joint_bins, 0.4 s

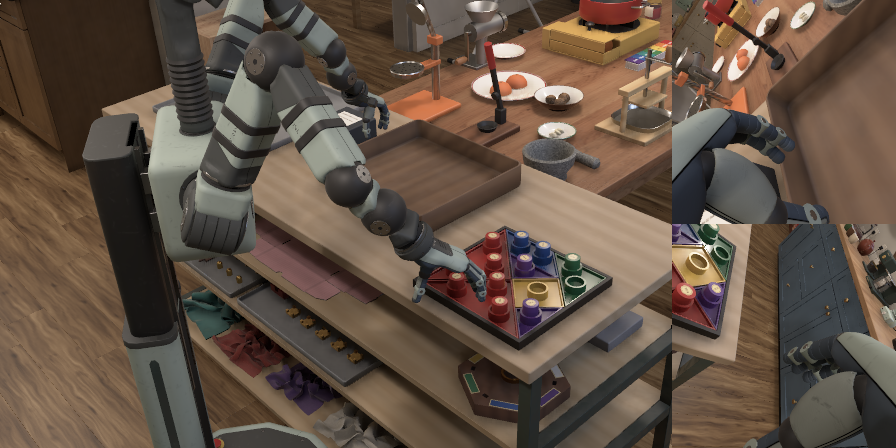R joints 157 -4 -48 126 -42 -5 -23, 433 -358 203, 0 0 -100, 100 0 0, 81, tips 13 -10 103, 18 89 104, 3 90 105, -11 90 102. L joints 157 33 -14 121 29 11 7, 436 451 112, 0 -2 -100, -70 -71 2, 49, tips 13 -8 105, 20 -70 105, 5 -70 105, -8 -34 55. Torso joints 738. Base. Camera 200 -1438 1039, 5 85 -53, 99 -11 -9

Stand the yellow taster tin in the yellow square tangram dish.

128 128 128 128 128 128 128 255 128 128 128 128 128 128 128 128 128 128 128 128 146 131 88 129 134 124 154 156 128 128 128 128 128 128 128 128 128 128 128 128 128 128 128 128
